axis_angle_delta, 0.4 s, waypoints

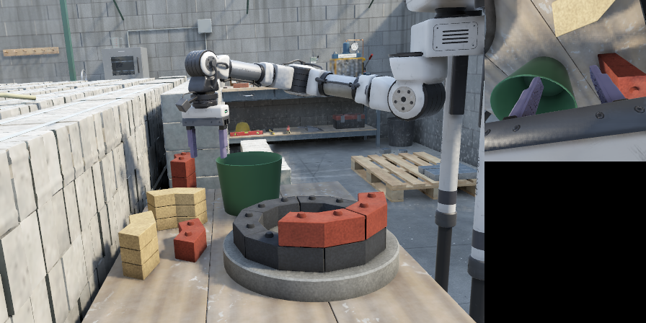R 755 71 169, 0 0 -100, 99 -16 0, 72. Base. Camera 455 1151 389, 19 -96 -22, -98 -18 -5

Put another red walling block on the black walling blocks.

position: 10.1 -8.5 0.0; rotation: 0.01 -0.05 1.00 6.5
base: 0.0 0.0 0.0
